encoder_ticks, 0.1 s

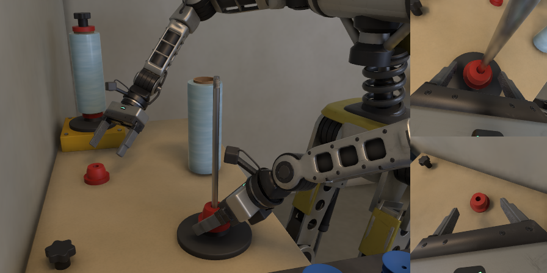R joints 80 59 -126 80 -124 -4 -145, 548 -355 77, 68 30 -67, 40 -91 0, 94. L joints 63 35 -108 93 -138 12 -156, 447 19 47, 33 -67 -67, -89 -45 0, 94. Torso joints 449. Base. Camera 787 581 470, -46 -81 -36, -87 49 0
2956,2725,609,2955,638,2005,395,94,2764,2447,816,3102,476,2185,274,94,449,0,0,2048

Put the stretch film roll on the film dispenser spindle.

2956,2725,610,2956,638,2005,395,94,2767,2455,814,3112,476,2186,273,94,449,0,0,2048
